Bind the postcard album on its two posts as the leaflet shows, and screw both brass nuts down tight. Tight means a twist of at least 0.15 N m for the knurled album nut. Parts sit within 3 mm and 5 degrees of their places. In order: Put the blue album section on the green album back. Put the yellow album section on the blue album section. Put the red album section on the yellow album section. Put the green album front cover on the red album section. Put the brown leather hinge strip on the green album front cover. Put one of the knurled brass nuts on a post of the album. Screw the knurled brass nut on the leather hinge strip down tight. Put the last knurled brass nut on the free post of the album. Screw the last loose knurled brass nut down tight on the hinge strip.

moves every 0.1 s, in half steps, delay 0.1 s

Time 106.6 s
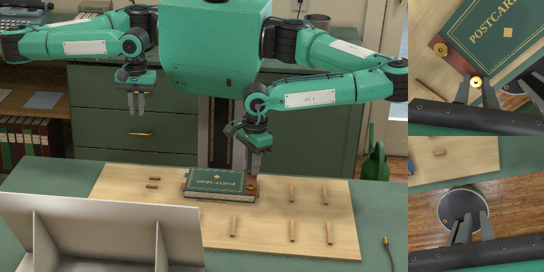C527 R456689665500600501401500512015e368647693 L537713624499600500462500593021e629645629

L500498500500522500500
hold
hold
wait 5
L500498500500452500515e495494498
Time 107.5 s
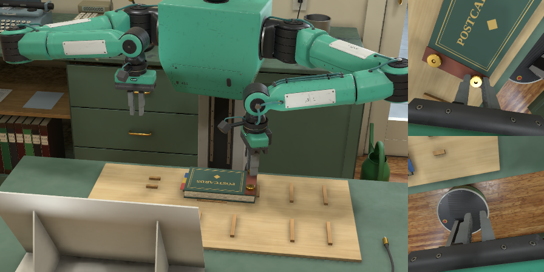C527 R455689665500600501401500512015e368647693 L537713624499600500480500598021e629645629

L500498500500402500510
L501498502500386500500
L501498502500384500500e497504499
L501498502500384500500
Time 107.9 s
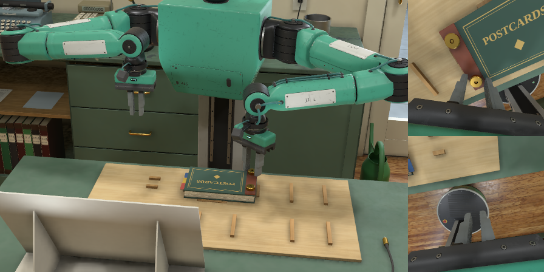C527 R455689665500600501401500512015e368647693 L537713624499600500422500563031e629645629

L499498503500384500500
L499500503500384500500e499500498
L499500503500384500500
L499498503500384500500
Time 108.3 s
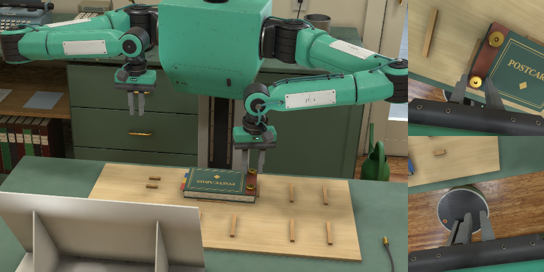C527 R456689665500600501401500512015e368647693 L537713624499600499402499479031e629646629

L501498502502384499500
L501498502500384500500e499502498
L501500502500382500500
L499498503500384500500
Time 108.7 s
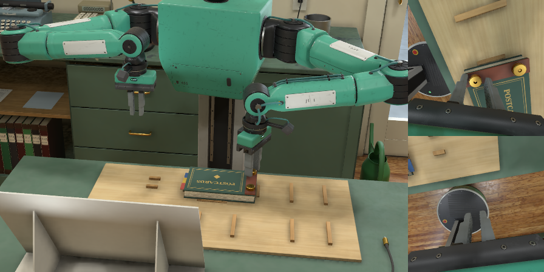C527 R456689665500600501401500512015e368647693 L537713624499600499455499411031e629647629

L499498503502384499500e497504497
L501498502500384500500
L501498502500384500500
L499498503500386500500e499502498
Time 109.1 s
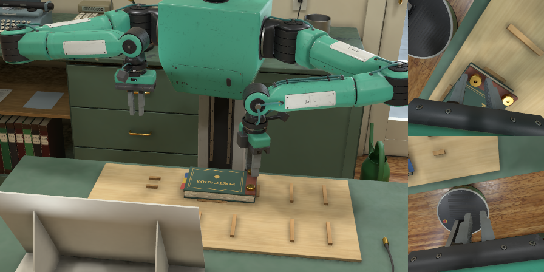C527 R455689665500600501401500512015e368647693 L537713624499600499541500409031e630648629

L499498503500384500500
L501498502500384500500
L501500502502382499500e502504499
L501500502501384502500
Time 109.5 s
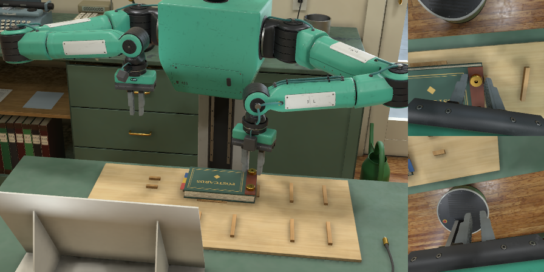C527 R455689665500600501401500512015e368647693 L537713624499600500597500474031e630649629

L499498503500386500500
L499498503500382500500e499500498
L499498503500384500500
L501498502500386500500
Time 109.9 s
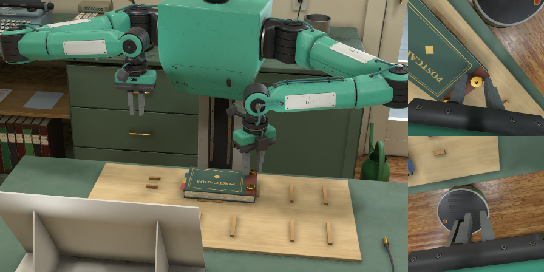C527 R455689665500600501401500512015e368647693 L537713624499600500581501559031e630649629

L501498502500392500469
L501498502500432500500
L499498503500476500500
hold
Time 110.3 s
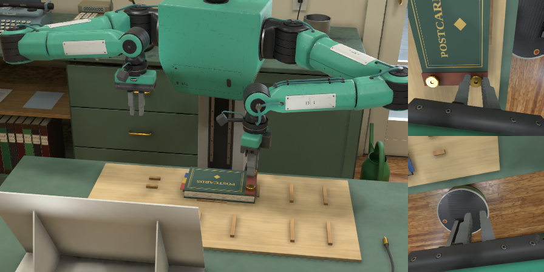C527 R456689665500600501401500512015e368647693 L537713624499600500531500595021e630651629

L499498503500510500500
L499498503500550500500e497490497
L499498503500594500500
L499498503500614500500
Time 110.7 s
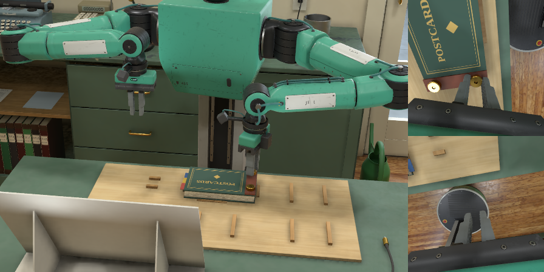C527 R456689665500600501401500512015e368647693 L537713624499600500554500584021e630650629

L499498503500616500500
L498498501500616500500e501492497
L498498501501616502500
L498498501500616500500
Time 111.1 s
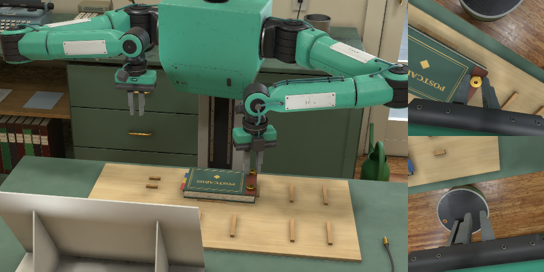C527 R456689665500600501401500512015e368647693 L537713624500600500599500511021e629649629

L498498501498616501500e499494498
L498498501499616503500
L498498501499616503500
L499498503500616500500e499498498
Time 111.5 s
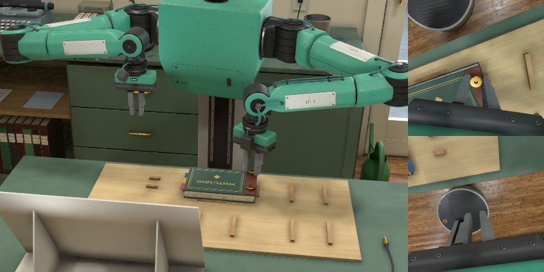C527 R456689665500600501401500512015e368647693 L537713624499600500571500430021e629648629

L499498503500616500500
L498498501498616501500e499494498
L498498501498616501500
L498498501500616500500
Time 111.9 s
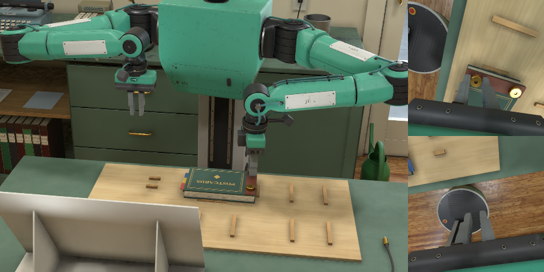C527 R456689665500600501401500512015e368647693 L537713624499600500490500400021e629647629

L499498503500616500500e501496497
L499498503499616503500
L499498503499616503500e499494503
L499498503498616501500
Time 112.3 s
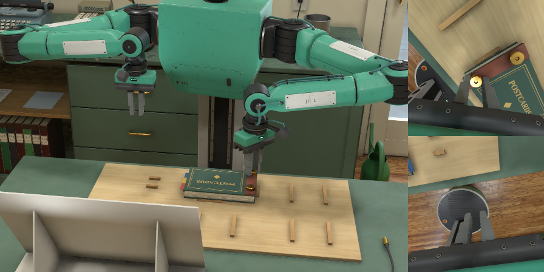C527 R456689665500600501401500512015e368647693 L537713624499600500417499445021e629647629

L499498503498616501500
L498498501500614500500e499494498
L498498501500616500500
L498498501498616501500
